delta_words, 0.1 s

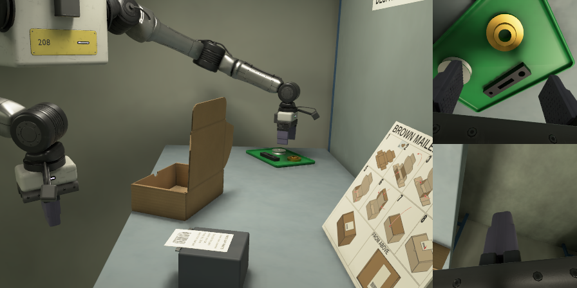R -296 321 789, 1 99 14, -84 9 -53, 0. L 270 349 1659, 0 100 0, -41 0 -91, 94. Base. Camera 1253, 0 22 98, 100 -2 0

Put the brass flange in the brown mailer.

R right 0 L right 4 down 4 near 1 tipaway 0
